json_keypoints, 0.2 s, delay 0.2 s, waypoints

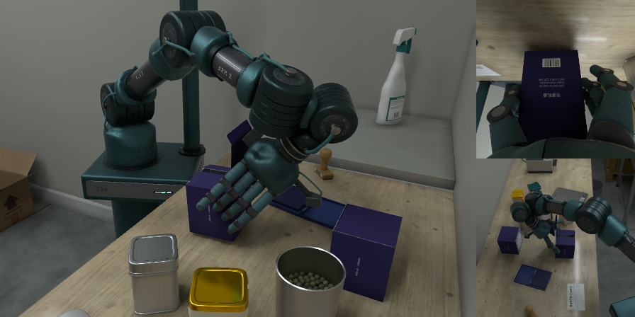R 478 348 85, -22 -61 -76, 94 -33 -1, 98, tips 0 -67 144, 35 62 147, 12 49 148, -12 49 148, -35 104 128. Camera 1151 380 462, -91 -4 -40, -6 100 2
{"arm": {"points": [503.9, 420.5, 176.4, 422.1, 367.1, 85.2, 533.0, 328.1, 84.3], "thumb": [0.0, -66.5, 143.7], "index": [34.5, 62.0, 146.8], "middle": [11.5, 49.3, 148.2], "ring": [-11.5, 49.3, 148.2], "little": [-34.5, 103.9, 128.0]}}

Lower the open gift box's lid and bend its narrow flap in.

{"arm": {"points": [502.2, 422.8, 172.0, 428.4, 365.0, 81.2, 525.5, 331.5, 81.7], "thumb": [0.0, -63.3, 144.3], "index": [34.5, 61.6, 146.9], "middle": [11.5, 46.1, 148.3], "ring": [-11.5, 45.7, 148.3], "little": [-34.5, 103.8, 128.0]}}
